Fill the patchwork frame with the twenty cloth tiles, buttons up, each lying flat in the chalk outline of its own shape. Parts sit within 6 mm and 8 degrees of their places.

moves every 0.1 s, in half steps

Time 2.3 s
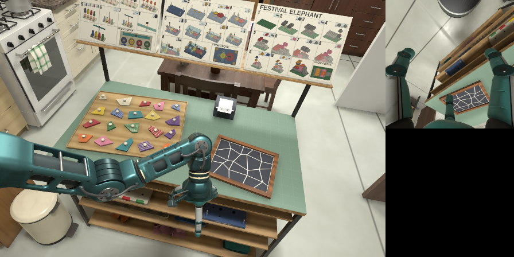C545 R514689343500600500491500600148t500416653i573542653m427542653e452641335

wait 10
R499500504t500506500i495497500m505497500
R498500508500498500500t500512500i490494500m510494500
Ri490494500m510494500
Rt500509500i491495500m509495500
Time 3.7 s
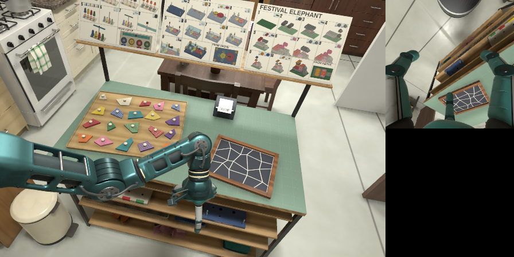C545 R514689344500600500490500600131t500426653i564537653m436537653e452641336

Rt500506500i491495500m509495500
Rt500505500i491495500m509495500
Rt500505500i491495500m509495500
Rt500507500i491495500m509495500
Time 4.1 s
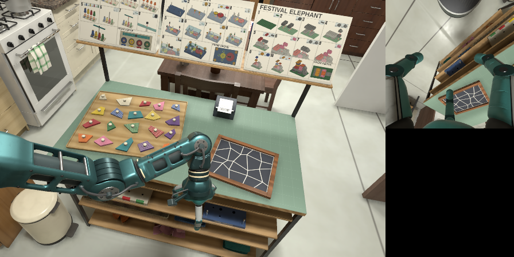C545 R514689344500600500490500600111t500433653i554531653m446531653e452641336

Rt500508500i490495500m510495500
Rt500508500i490494500m510494500 B494500500
Rt500508500i490494500m510494500 B482500500
Rt500508499i490494495m510494495 B466500500
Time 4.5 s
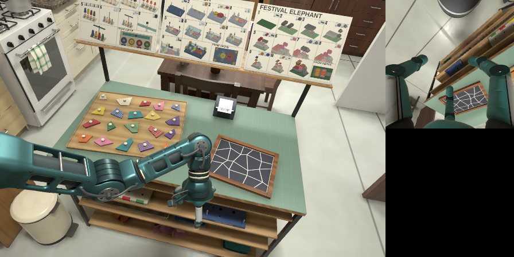C545 R514690342500600499490501600088t500443653i543525653m457525653e452641333

Rt500508500i490494491m510494491 B453500500
Rt500508500i490494487m510494487 B444500500
Rt500511496i490494488m510494488 B442500500
Rt500512492i490494492m510494492 B445500500
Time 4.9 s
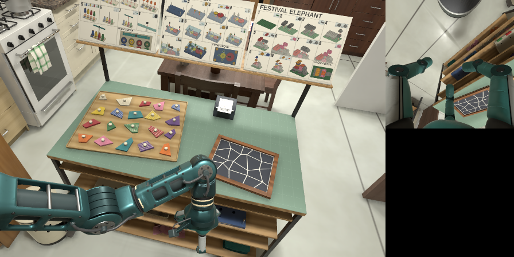C545 R516689319500600500490500600060t500453652i529517641m471517641e454641312

Rt500512488i491495496m509495496 B455500500
Rt500512487i493496498m507496498 B469500500
Rt500511491 B485500501
Rt500508496i498499500m502499500 B496500505
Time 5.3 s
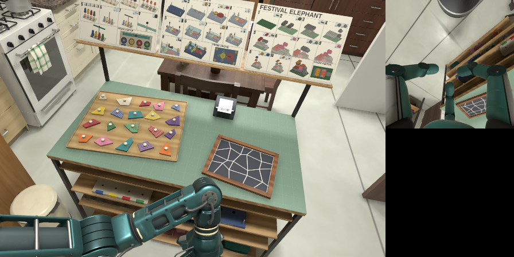C545 R517689305500600501490499600038t500468639i521512637m479512637e455641298

Rt500506499 B501500515
Rt500505500 B501500529
R498500501t500494502i498499499m502499499 B501500542
R498498500t500502500i499500500m501500500 B500500553
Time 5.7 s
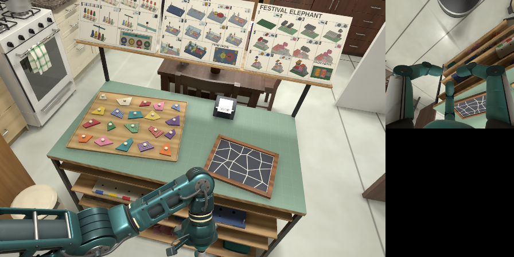C545 R514689313500600500485500599031t500475637i520512637m480512637e452641302

B500500562
B500500571
R498500501 B500500576
B500500580
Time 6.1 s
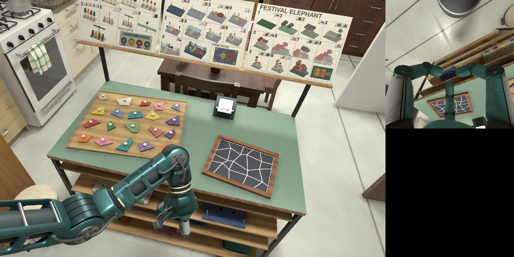C545 R502689332500600500467500594029t500476637i519511637m481511637e442641311

Rt500501500 B500500582
B500500582
B500500579
R500500500 B500500574
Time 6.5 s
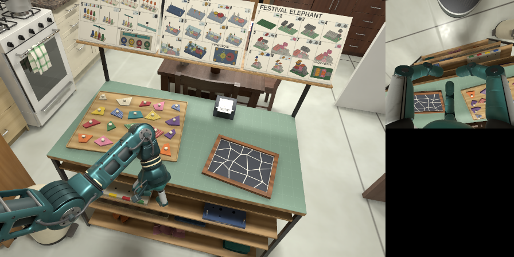C545 R481689353500600500446500584029t500477637i519511637m481511637e428641318

B500500568
B500500560
B500500550
B500500538
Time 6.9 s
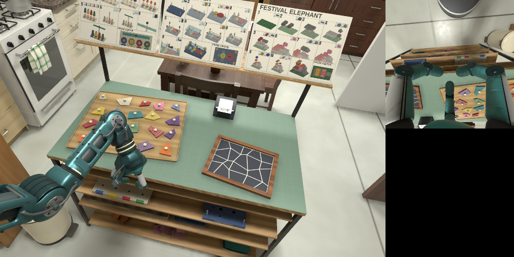C545 R459689367500600500430500572028t500477637i519511637m481511637e416641322

R502498499 B500500526
B500500513
R504500499 B504500499
B513500485
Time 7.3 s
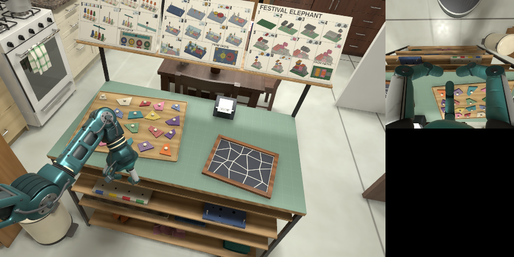C545 R454689370500600500427500568028t500477637i519511637m481511637e413641323

B525499471
R497502503 B537499458
R495502505 B547498447
B556497438
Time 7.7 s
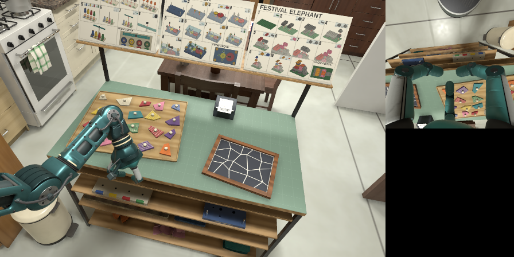C545 R457689373500600500435500576028t500477637i519511637m481511637e411641331

B562496431
R502500500 B567496427
B569495424
B569495424
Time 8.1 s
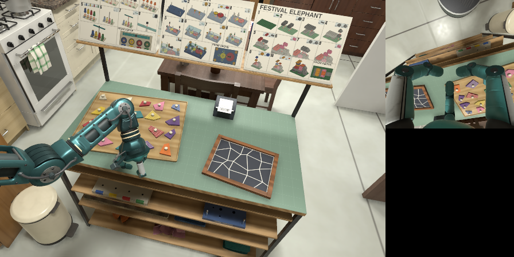C545 R463689379500600500452500588028t500477637i519511637m481511637e409641348

B566495427
B562496434
B555497441
B546498451
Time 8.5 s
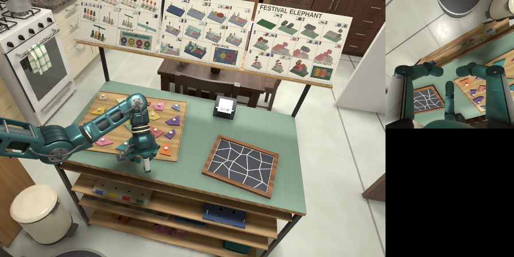C545 R469689385500600500470500595028t500477637i519511637m481511637e410641364

B535498462
R501500496 B523499474
B511499489
R499498498 B503499497
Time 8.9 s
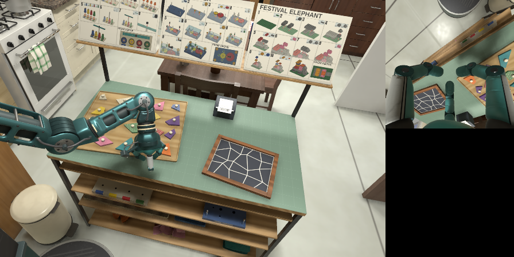C545 R472690387500600500478500597028t500477637i519511637m481511637e412641371

hold
B501499497
R500500500 B503499495
B505499494
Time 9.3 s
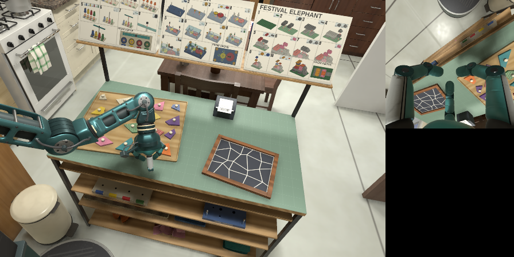C545 R472689386500600500478500598028t500477637i519511637m481511637e412641371

B505499494
B506499494
B507499493
B508499493
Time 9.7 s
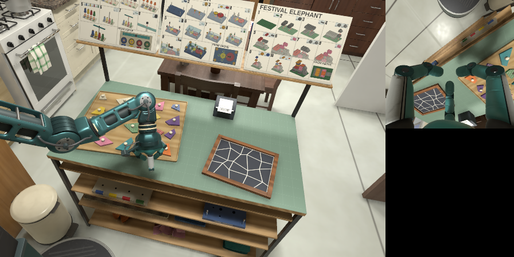C545 R473689387500600500480500598028t500477637i519511637m481511637e412641373

B508499492
B509499491
B509499490
B510499490
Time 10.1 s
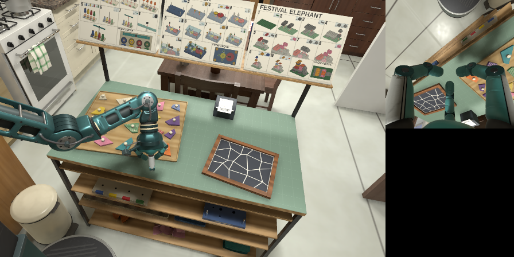C545 R474689388500600500483500599028t500477637i519511637m481511637e413641375

B510499490
B511499489
B511499489
B511499489
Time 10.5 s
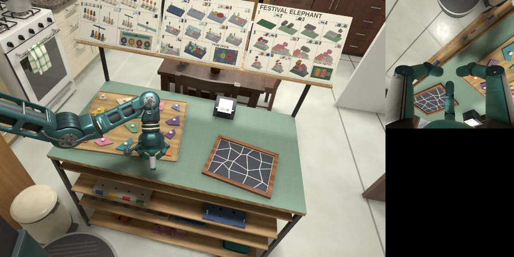C545 R476689388500600500486500599028t500477637i519511637m481511637e414641377

B511499489
B511499489
B512499488
B511499489
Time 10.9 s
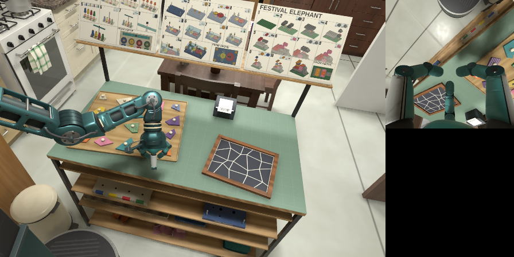C545 R477689389500600500490500599028t500477637i519511637m481511637e415641380

B511499489
B510499490
B510499489
B510499490
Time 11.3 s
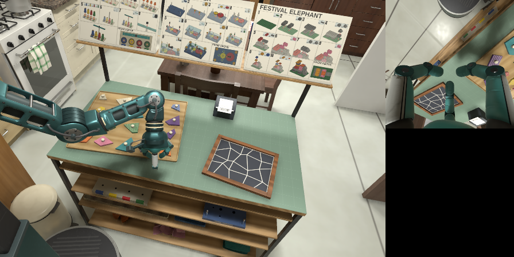C545 R478689389500600500493500600028t500477637i519511637m481511637e416641383

B509499491
B508499492
B507499492
B507499492
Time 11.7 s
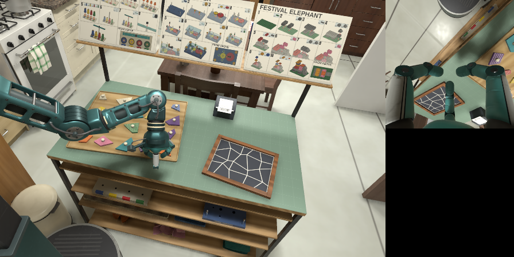C545 R479689390500600500496500600028t500477637i519511637m481511637e417641385

B506499494
B505499495
B504499495
B504499495
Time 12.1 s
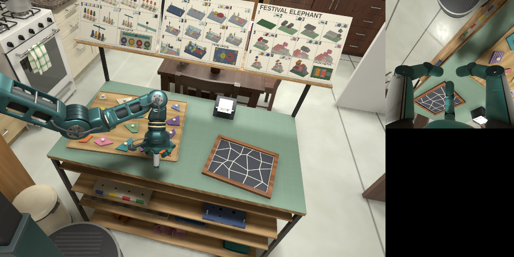C545 R480689390500600500497500600028t500477637i519511637m481511637e418641386

B503499496
hold
hold
hold
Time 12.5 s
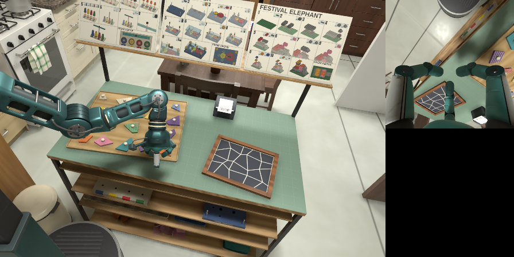C545 R480689391500600500498500600028t500477637i519511637m481511637e418641387

B500500500
hold
hold
hold
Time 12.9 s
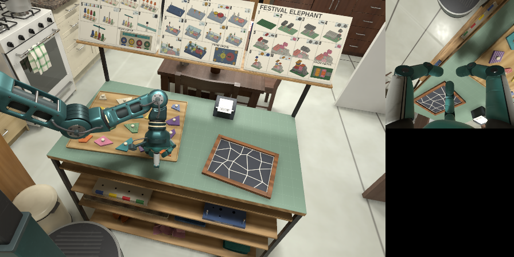C545 R480689390500600500498500600028t500477637i519511637m481511637e418641387

hold
hold
hold
hold
hold
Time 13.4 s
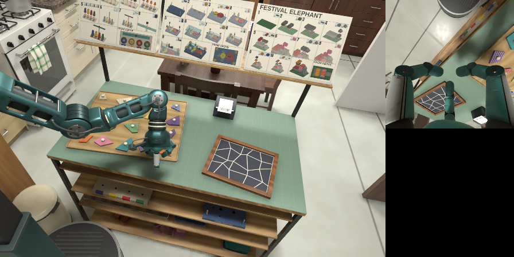C545 R480689390500600500498500600028t500477637i519511637m481511637e418641387

hold
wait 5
R487492521500486498500t500501500i499499500m501499500
R472482547499470498500t500505500i496497500m504497500
R457474574497454495500
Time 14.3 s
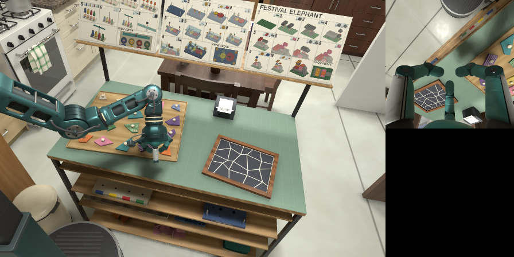C545 R477687396501600500484501599024t500480637i517510637m483510637e414643389

R451470591499444494500t500502500i498499500m502499500
R442466603499438494500t500503498i495497497m505497497
R437464606499438496500t500501500i499499500m501499500
R429466606499440498500t500502499i497498498m503498498
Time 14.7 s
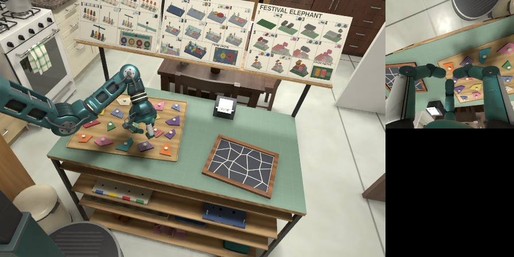C545 R465680418506600500444503583016t500483636i514508636m486508636e403648396

R424468603500442500500t500504498i494497497m506497497
R418466600500442500500t500500501i501500501m499500501
R415466597500442502500t500499501
R413468596498444501500
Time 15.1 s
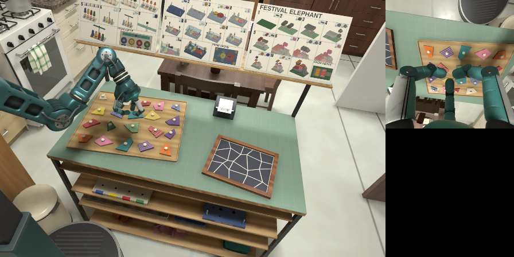C545 R448673438505600501415504553015t500483636i513508636m487508636e394650403

R411468596498444501500
R410468593499444504500
R408468591499444506500
R409468589499444506500
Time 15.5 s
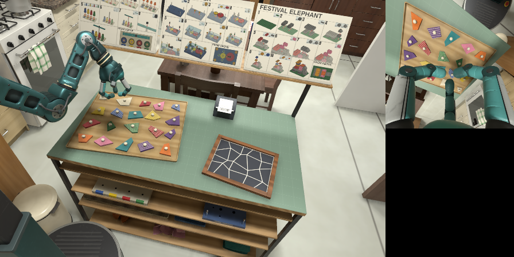C545 R429666457503600501401503515017t500483636i514508636m486508636e386649411

R408468591497442505500
R410468591497442505500
R412466594499440504500
R415464597501440502500
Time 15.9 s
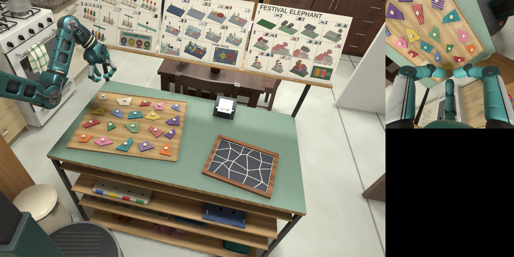C545 R410660476500600499404500473017t500483636i514508636m486508636e379644421

R416464599502440500500
R418464600502438500500
R418466600501438502500
R418466600501440502500
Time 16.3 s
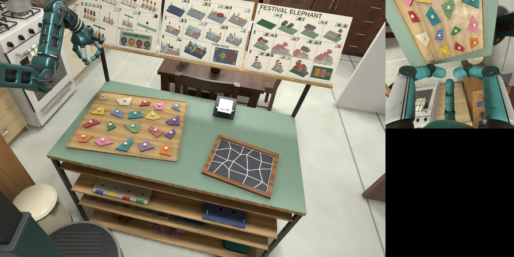C545 R393652497500600499424499435017t500483636i514508636m486508636e372635432

R419466598502442500500
R429468588502446500500
R441474572502456500500
R459482552501468502500
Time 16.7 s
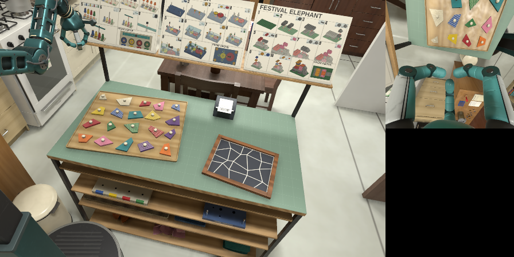C545 R379646514501600499452499412017t500483636i514508636m486508636e367623441

R473488537502478500500
R489492520504488501500
hold
hold
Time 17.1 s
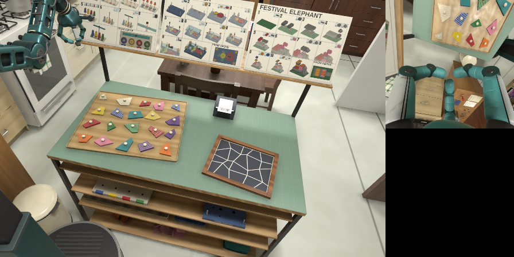C545 R376645517500600500459500409017t500483636i514508636m486508636e366619444

hold
R500502498
R500506500
R500512500e500510500
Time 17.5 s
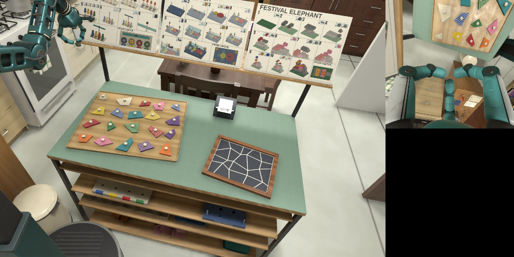C545 R376646517500600500459500409017t500483636i514508636m486508636e366620443

R500520500e500518502
R500528498e500528502
R500534500e500534502
R500542500e500540500
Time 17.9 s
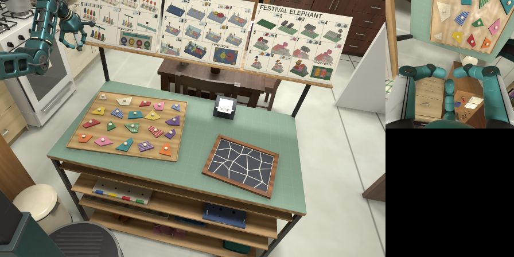C545 R376652517500600500459500409017t500483636i514508636m486508636e366625443

R500550500e500544498
R500546500e500542500
R500544500e500542500
R500540500e500540502
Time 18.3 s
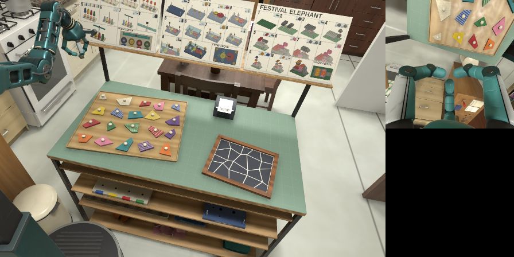C545 R376662517500600500459500409017t500483636i514508636m486508636e366634443

R500542500e500540500
R500538500e500538502
R500536500e500538502
R500540500e500540502
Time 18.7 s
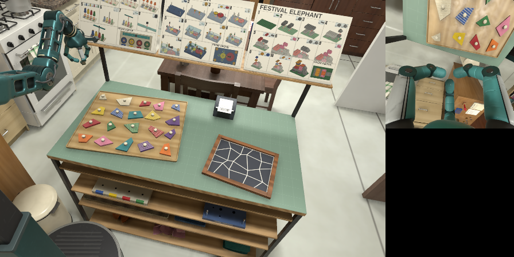C545 R376670517500600500459500409017t500483636i514508636m486508636e366642443

R500540500e500540502
R500540498e500540502
R500538500e500540502
R500544500e500542500
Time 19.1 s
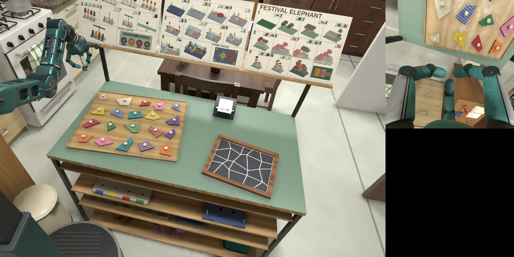C545 R376678517500600500459500409017t500483636i514508636m486508636e366650443

R500540500e500540502
R500542498e500542500
R500542500e500540500
R500540500e500538500
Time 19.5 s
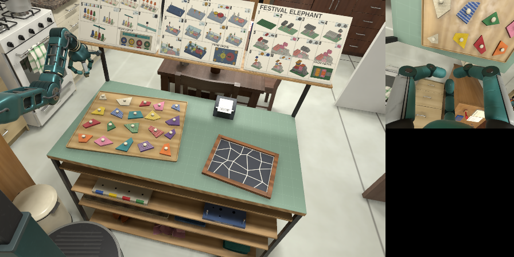C545 R376686517500600500459500409017t500483636i514508636m486508636e366659443

R500536500e500536502
R500538500e500538502
R500540500e500540502
R500540500e500540502
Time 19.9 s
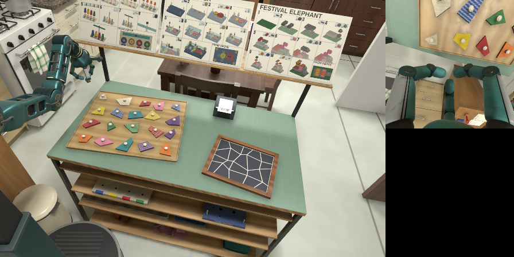C545 R376694517500600500459500409017t500483636i514508636m486508636e366667443

R500538500e500538502
R500536500e500538502
R500540500e500540502
R500542500e500542502
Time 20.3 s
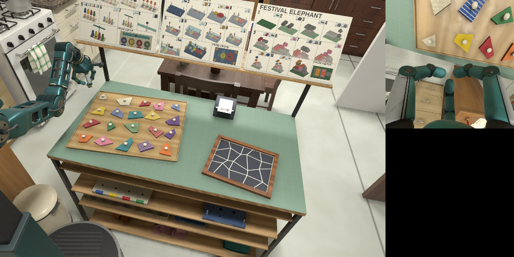C545 R376703517500600500459500409017t500483636i514508636m486508636e366675443

R500546500e500544500
R500542498e500542500
R500540498e500538500
R500536500e500534502
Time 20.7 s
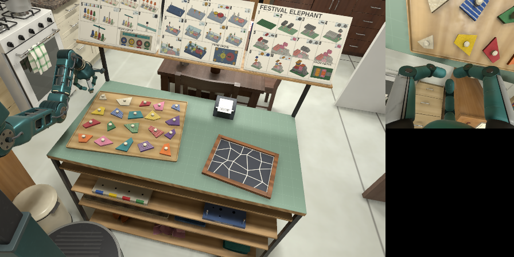C545 R376712517500600500459500409017t500483636i514508636m486508636e366684443

R500536500e500534502
R500534500e500534502
R500534500e500534502
R500534500e500536502
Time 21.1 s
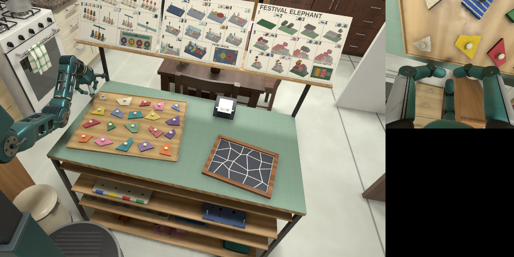C545 R376719517500600500459500409017t500483636i514508636m486508636e366691443

R500532500e499536504
R498524500e499530504
R500516500e499520504
R500508500
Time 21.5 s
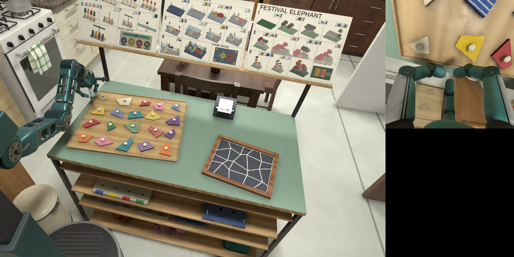C545 R376724517500600500459500409017t500483636i514508636m486508636e366697443

hold
hold
hold
R503506523498500500500
R504512544
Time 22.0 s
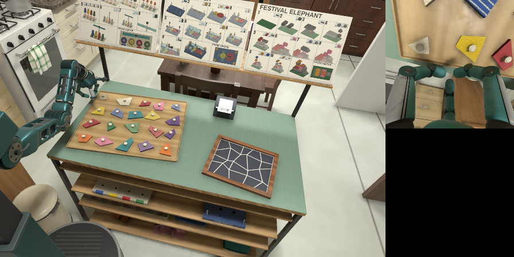C545 R377724519500600500459500409017t500483636i514508636m486508636e366696444

R507510557
R505510555
R504516542
R503524523
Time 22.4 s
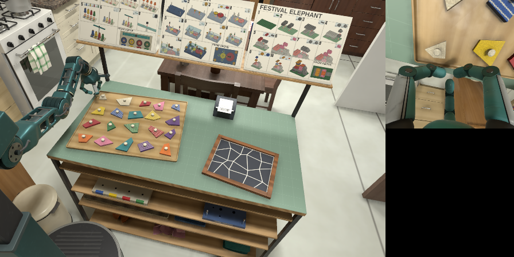C545 R378727529500600499459499409017t500483636i514508636m486508636e366683449

R502520511
hold
hold
hold
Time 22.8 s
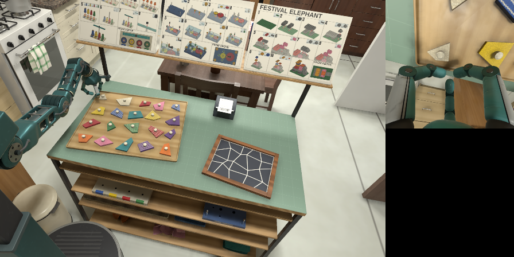C545 R378729531500600499459499409017t500483636i514508636m486508636e366682450

R500502500
hold
hold
hold
R517502516512506495500t500501499i499499499m501499499
